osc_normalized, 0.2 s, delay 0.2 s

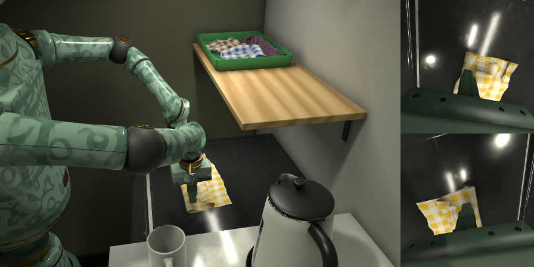R 484 8 22, 3 0 -100, -100 1 -3, 0. L 480 196 24, 4 0 -100, 100 0 4, 0. Base. Camera 348 -768 679, 18 86 -48, 98 -21 -1

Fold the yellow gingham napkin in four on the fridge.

[0.003, 0.004, -0.015, 0.000, 0.000, 0.000, 0.99, 0.005, -0.001, -0.025, 0.000, 0.000, 0.000, 0.99, 0.000, 0.000, 0.000]
